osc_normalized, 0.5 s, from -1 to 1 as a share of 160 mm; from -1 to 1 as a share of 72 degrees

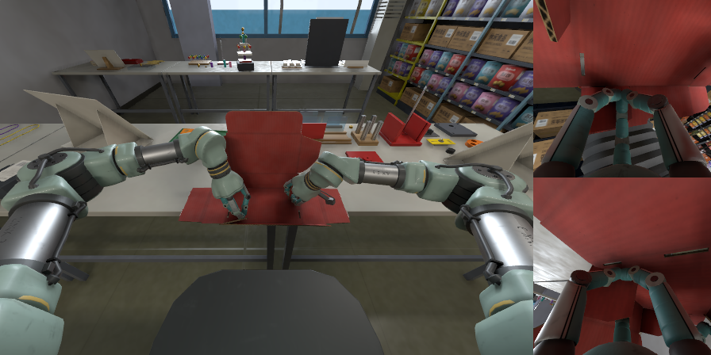R 544 -96 15, 41 26 -87, -54 84 0, 0, tips 0 -8 143, 3 1 143, -9 6 145. L 445 80 42, -23 -31 -92, 67 -74 8, 0, tips 0 7 146, 6 -5 147, -7 -4 147. Base. Head 0 42. Camera 106 0 507, 74 0 -68, 0 -100 0

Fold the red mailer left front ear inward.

[0.000, 0.000, 0.000, 0.000, 0.000, 0.000, 0.52, 0.000, 0.000, 0.000, 0.000, 0.000, 0.000, 0.000, 0.000, 0.000, 0.070, 0.088, 0.085, -0.032, 0.009, 0.022, 1.00, 0.000, 0.000, 0.000, 0.000, 0.000, 0.000, 0.000, 0.000, 0.000, 0.000, 0.000, 0.000, 0.000, 0.000]
